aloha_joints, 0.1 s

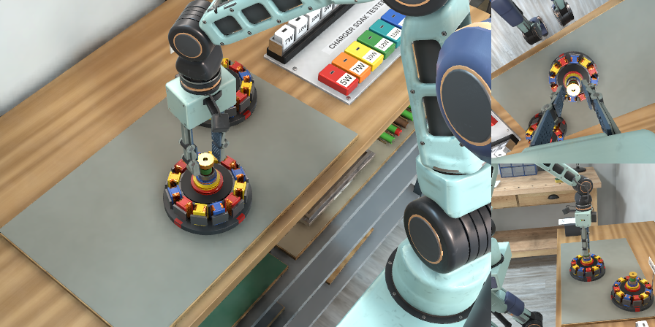R joints 22 20 33 113 -14 51 -150, 458 41 137, 0 -1 -100, 21 98 0, 41. Torso joints 308. Base. Camera -117 623 1106, 41 -49 -77, -77 -64 0
[0.387, 0.351, 0.575, 1.968, -0.250, 0.890, -2.612, 0.30, 0.308, 0.000, 0.000, 0.000]

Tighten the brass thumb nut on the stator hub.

[0.428, 0.358, 0.623, 1.969, -0.272, 0.892, -2.828, 0.01, 0.308, 0.000, 0.000, 0.000]
